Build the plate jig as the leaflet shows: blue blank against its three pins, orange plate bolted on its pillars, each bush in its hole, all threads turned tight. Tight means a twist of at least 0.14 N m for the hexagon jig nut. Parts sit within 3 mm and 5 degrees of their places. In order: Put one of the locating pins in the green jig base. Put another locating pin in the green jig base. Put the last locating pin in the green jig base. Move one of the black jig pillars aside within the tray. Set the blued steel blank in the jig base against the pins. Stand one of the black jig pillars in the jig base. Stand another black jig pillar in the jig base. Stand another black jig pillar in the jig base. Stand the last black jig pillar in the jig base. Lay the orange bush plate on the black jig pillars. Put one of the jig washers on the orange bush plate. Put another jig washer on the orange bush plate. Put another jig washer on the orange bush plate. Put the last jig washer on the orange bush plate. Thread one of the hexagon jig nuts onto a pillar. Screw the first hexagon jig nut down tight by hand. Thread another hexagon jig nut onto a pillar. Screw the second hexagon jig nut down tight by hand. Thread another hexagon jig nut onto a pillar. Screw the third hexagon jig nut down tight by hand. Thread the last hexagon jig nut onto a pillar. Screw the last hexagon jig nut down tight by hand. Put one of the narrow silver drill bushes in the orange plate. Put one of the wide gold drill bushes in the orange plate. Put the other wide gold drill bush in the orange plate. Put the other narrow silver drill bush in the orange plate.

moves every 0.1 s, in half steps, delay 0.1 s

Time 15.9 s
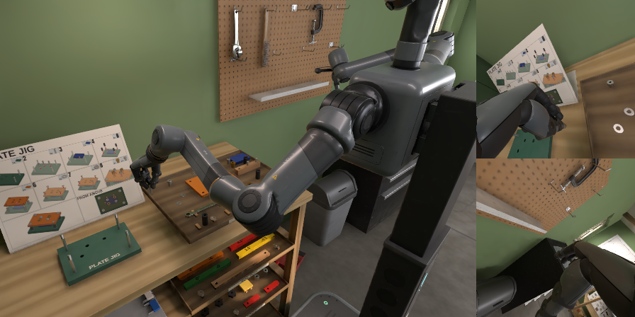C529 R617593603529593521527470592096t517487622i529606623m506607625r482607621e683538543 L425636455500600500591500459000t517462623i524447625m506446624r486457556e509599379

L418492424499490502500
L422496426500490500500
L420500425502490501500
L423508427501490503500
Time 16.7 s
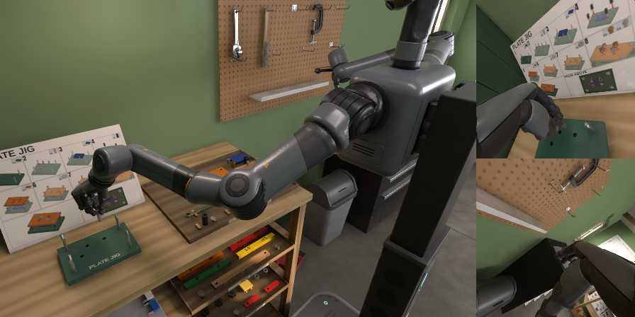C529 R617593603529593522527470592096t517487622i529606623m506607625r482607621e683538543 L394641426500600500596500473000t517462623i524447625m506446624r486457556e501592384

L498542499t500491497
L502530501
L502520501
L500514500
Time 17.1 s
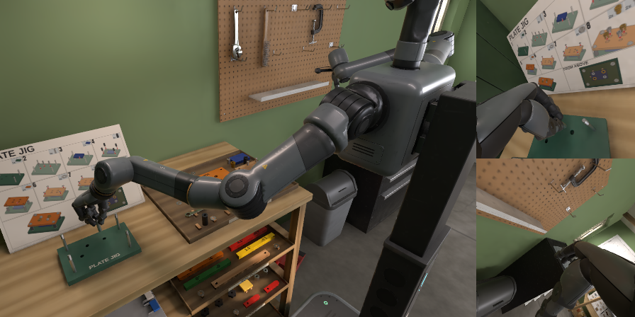C529 R617593603529593521527470592096t517487622i529606623m506607625r482607621e683538543 L394649426500600500597500476000t517462623i524448625m506445624r486457556e501595387

L500508500
L500504500
hold
hold
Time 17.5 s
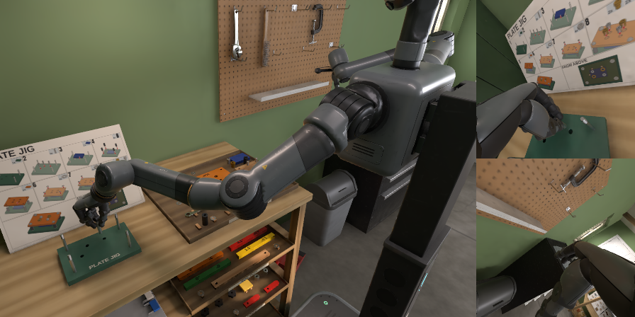C529 R617593603529593521527470592096t517487622i529606623m506607625r482607621e683538543 L394651426499600500597501476000t517462623i524448625m506445624r486457556e501596387

hold
L500500500501500498500
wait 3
L503502499
L504504498
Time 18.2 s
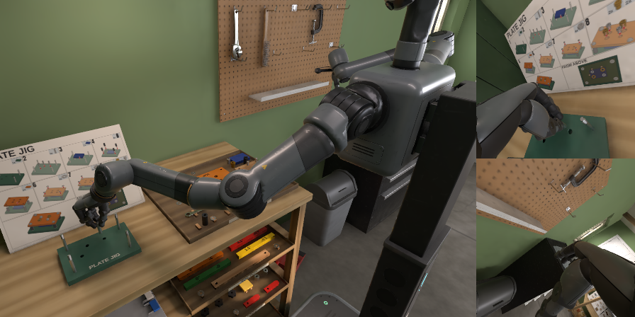C529 R617593603529593521527470592096t517487622i529606623m506607625r482607621e683538543 L394651426500600500597500476000t517462623i524448625m506445624r486457556e501595388

L504508498501500503500
L504508501
L504510501502500501500
L506510499
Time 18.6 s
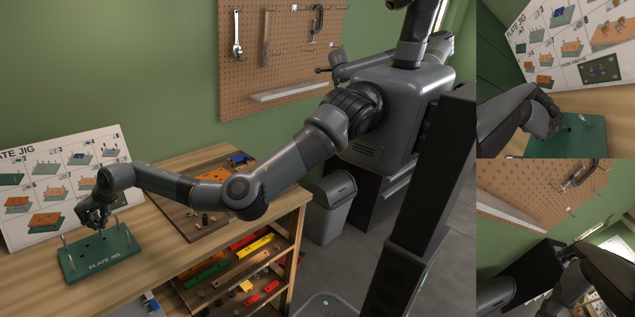C529 R617593603529593521527470592096t517487622i529606623m506607625r482607621e683538543 L394652426499600500597501476000t517462623i524448625m506445624r486457556e502596387

L506512499502500501500
L506508499
L504506498
L503504499501500503500
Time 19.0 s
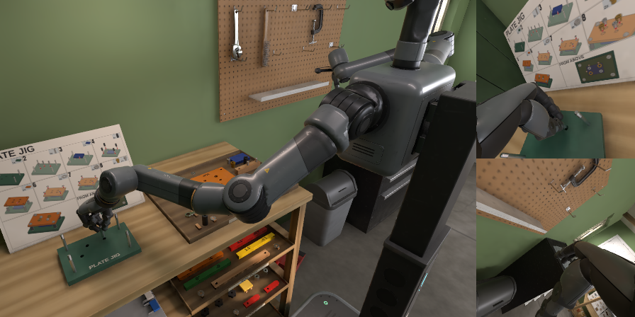C529 R617593603529593521527470592096t517487622i529606623m506607625r482607621e683538543 L396654426498600501597502476000t517462623i524448625m506445624r486457556e503598386

L502504501
L500506500
L500508500
L500510500
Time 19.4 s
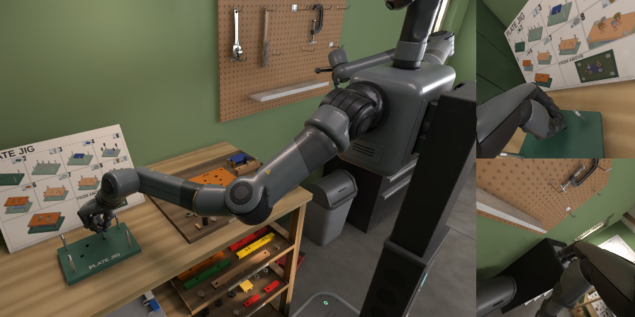C529 R617593603529593521527470592096t517487622i529606623m506607625r482607621e683538543 L396655425497600502597503476000t517462623i524448625m506445624r486457556e504598386

L500510500
L500510500
L500510500
L500510500
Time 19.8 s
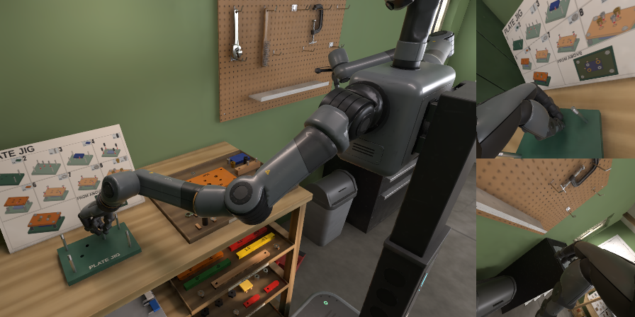C529 R617593603529593521527470592096t517487622i529606623m506607625r482607621e683538543 L396658425497600501597503476000t517462623i524448625m506445624r486457556e504599387

L500508500
hold
hold
Lt500492498
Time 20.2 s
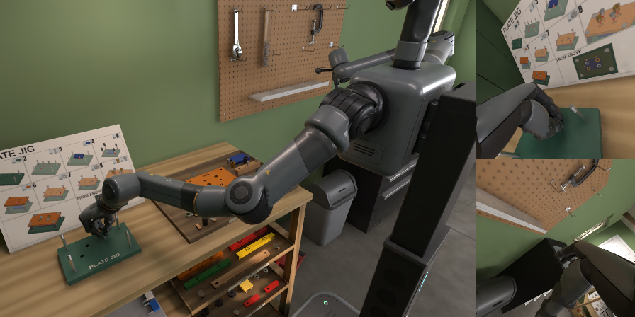C529 R617593603529593521527470592096t517487622i529606623m506607625r482607621e683538543 L396659425497600501597503476000t516463623i524448625m506446624r486457556e504599387

Lt500497499i500502499m500502499
Lt500501500i500499500m500499500
hold
Lt500501500i500498500m500498500
L500502500t500502500i500497500m500497500
